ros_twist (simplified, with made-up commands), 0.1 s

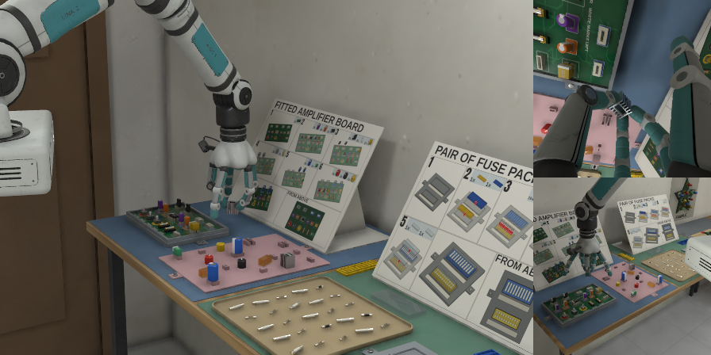R 552 379 70, 1 0 -100, 94 -34 1, 20, tips 0 -20 146, 93 -30 144, 10 14 146, -10 14 146, -90 -29 145. Base. Camera 214 -1444 650, 21 94 -27, 98 -22 0

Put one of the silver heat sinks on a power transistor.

twist: {linear: {x: -0.168, y: 0.251, z: 0.002}, angular: {x: 0.07, y: -0.04, z: -1.39}}
gripper: {position: 0.006}
thumb: {thumb_x: 0.000, thumb_y: 0.000, thumb_z: 0.000}
index: {index_x: 0.000, index_y: 0.000, index_z: 0.000}
middle: {middle_x: 0.000, middle_y: 0.000, middle_z: 0.000}
ring: {ring_x: 0.000, ring_y: 0.000, ring_z: 0.000}
little: {little_x: 0.000, little_y: 0.000, little_z: 0.000}
cmd_vel: {linear: {x: 0.000, y: 0.000}, angular: {z: 0.00}}
